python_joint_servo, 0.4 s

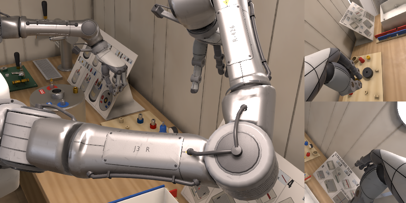R joints 60 86 -15 113 -93 98 -139, 499 -333 538, 0 0 -100, 100 0 0, 104, tips 9 -10 133, 25 112 135, 7 113 135, -11 113 131. L joints 66 56 -63 83 107 -57 -43, 720 226 223, 3 0 -100, -26 96 -1, 1, tips 17 -41 134, 26 -58 136, 7 -57 135, -11 -44 66. Torso joints 777. Base. Camera -278 -866 980, 65 59 -48, 68 -73 3
right.servo_j([1.046, 1.499, -0.266, 1.975, -1.631, 1.706, -2.427])
right.gripper.move(0.104)
right.move_thumb(0.009, -0.010, 0.133)
right.move_index(0.025, 0.112, 0.135)
right.move_middle(0.007, 0.113, 0.135)
right.move_ring(-0.011, 0.113, 0.131)
left.servo_j([1.158, 0.974, -1.106, 1.456, 1.866, -0.992, -0.751])
left.gripper.move(0.001)
left.move_thumb(0.017, -0.041, 0.134)
left.move_index(0.026, -0.058, 0.136)
left.move_middle(0.007, -0.057, 0.135)
left.move_ring(-0.011, -0.044, 0.066)
torso.move(0.777)
base.move(0.000, 0.000, 0.000)

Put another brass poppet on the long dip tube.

right.servo_j([1.048, 1.498, -0.267, 1.974, -1.632, 1.707, -2.428])
left.servo_j([1.094, 1.180, -1.019, 1.709, 2.036, -1.137, -0.963])
left.gripper.move(0.000)
left.move_thumb(0.017, -0.046, 0.133)
left.move_index(0.025, -0.056, 0.134)
left.move_middle(0.007, -0.055, 0.134)
